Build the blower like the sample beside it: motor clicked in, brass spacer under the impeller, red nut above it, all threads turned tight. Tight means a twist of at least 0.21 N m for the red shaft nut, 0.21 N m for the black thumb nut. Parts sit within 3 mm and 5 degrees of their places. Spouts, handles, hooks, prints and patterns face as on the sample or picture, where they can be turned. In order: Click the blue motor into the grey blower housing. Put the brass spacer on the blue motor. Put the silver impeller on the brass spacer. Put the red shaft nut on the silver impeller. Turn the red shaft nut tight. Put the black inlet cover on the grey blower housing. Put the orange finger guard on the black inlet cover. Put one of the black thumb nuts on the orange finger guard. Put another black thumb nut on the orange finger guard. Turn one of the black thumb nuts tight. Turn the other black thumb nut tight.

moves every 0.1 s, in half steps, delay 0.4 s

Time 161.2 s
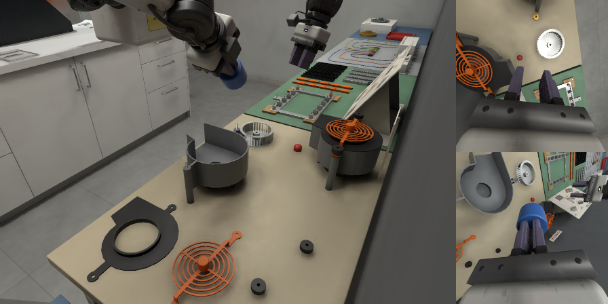C533 R497548401531570564546430555008e412483346 L551567467467593483455500589031e572490549

R468506465495510503500
R468506467495510503500
R465508469495510503500
R463510470495510503500
R465510473493510503500e451522511
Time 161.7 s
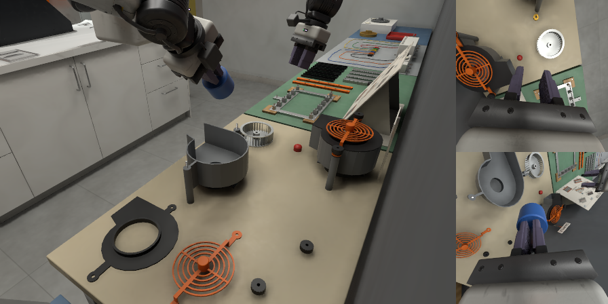C533 R489550391534574558553434553008e400484348 L551567467467593483455500589031e572490549

R466512475493510505500e453520511
R468514477495508505500e457526510
R469514482495508503500
R472514486495508503500
R477514491495506505500
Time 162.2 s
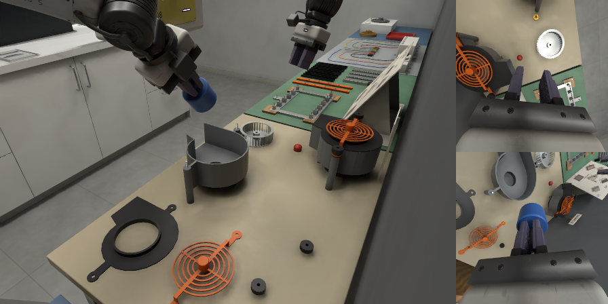C533 R480553383537579550560439552008e386490350 L551567467467593483455500589031e572490549

R483512493497504504500e482524507
R487510493498504502500e482516507
R487510495497504504500e487508506
R482516498495506505500e491488506
R480518498495506505500e493486507
